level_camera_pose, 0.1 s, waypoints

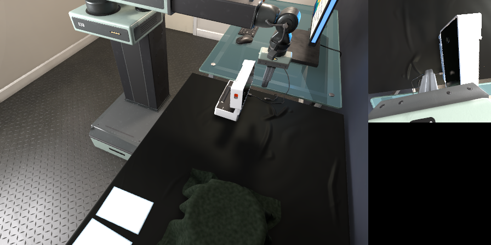R 340 554 707, 0 100 0, -94 0 34, 0. Camera 689, 1 75 66, 100 -1 0
R585638427500600500406500534000

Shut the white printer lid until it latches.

R578639427500600500402500521000
